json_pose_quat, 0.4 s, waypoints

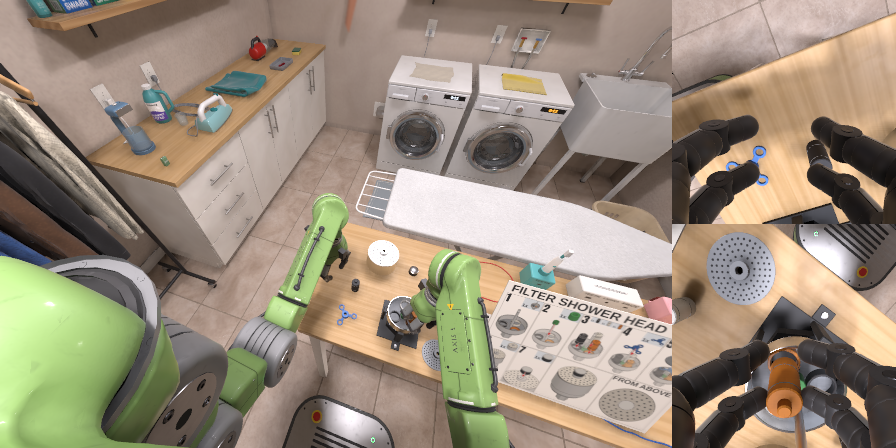R 399 -111 996, -1 0 -100, -60 80 1, 18, tips 18 -17 147, 18 17 147, -18 18 147, -18 -19 147. L 477 164 988, 0 0 -100, 92 -39 0, 34, tips 18 25 147, 18 -25 146, -18 -25 146, -18 25 146. Base. Camera 105 24 1683, 60 20 -77, 32 -95 0
{"right": {"position": [0.399, -0.111, 0.996], "rotation": [0.002, 0.315, -0.949, -0.002], "gripper": 0.018, "thumb": [0.018, -0.017, 0.147], "index": [0.018, 0.017, 0.147], "middle": [-0.018, 0.018, 0.147], "ring": [-0.018, -0.019, 0.147]}, "left": {"position": [0.477, 0.164, 0.988], "rotation": [0.000, -0.832, -0.554, 0.000], "gripper": 0.034, "thumb": [0.018, 0.025, 0.147], "index": [0.018, -0.025, 0.146], "middle": [-0.018, -0.025, 0.146], "ring": [-0.018, 0.025, 0.146]}, "base": [0.000, 0.000, 0.000]}

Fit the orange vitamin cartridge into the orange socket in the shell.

{"right": {"position": [0.399, -0.111, 0.978], "middle": [-0.018, 0.008, 0.143], "ring": [-0.018, -0.008, 0.143]}, "left": {"position": [0.477, 0.164, 0.989]}}
